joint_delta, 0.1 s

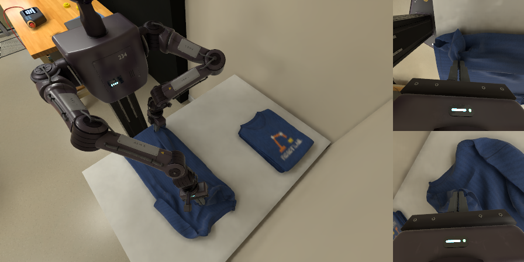R joints 91 2 -126 49 -42 7 6, 702 -33 85, 40 11 -91, -54 -78 -33, 2. L joints 80 29 -117 132 -58 -26 95, 226 42 50, -4 -20 -98, 100 1 -4, 4. Torso joints 765. Base. Camera 819 -166 942, -41 35 -84, 65 76 0

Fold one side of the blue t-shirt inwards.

R484501500493496462462498 L495485501497501486509497 T494 B500500500
